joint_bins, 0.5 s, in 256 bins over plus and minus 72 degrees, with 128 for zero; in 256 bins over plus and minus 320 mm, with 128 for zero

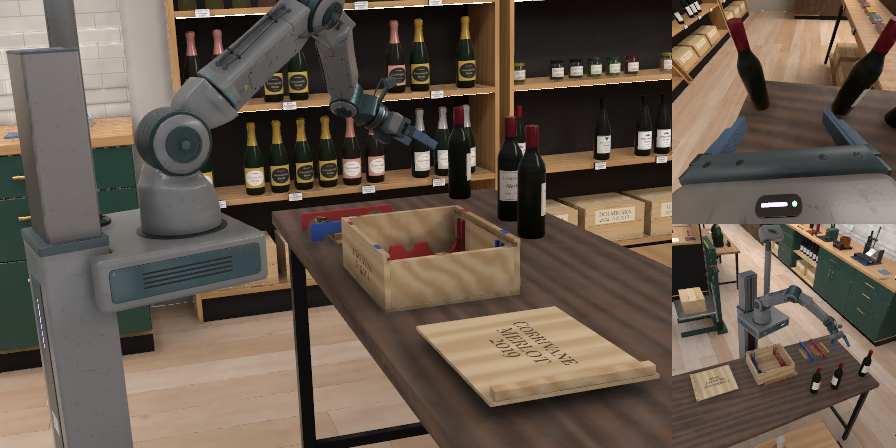R joints 1 49 38 96 -119 47 -64, 744 207 995, 84 -9 -54, -8 -100 4, 110. Torso joints 552. Base. Camera -413 -1408 1306, 48 84 -25, 86 -50 -5

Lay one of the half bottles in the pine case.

113 153 122 97 100 135 141 255 129 128 128 128
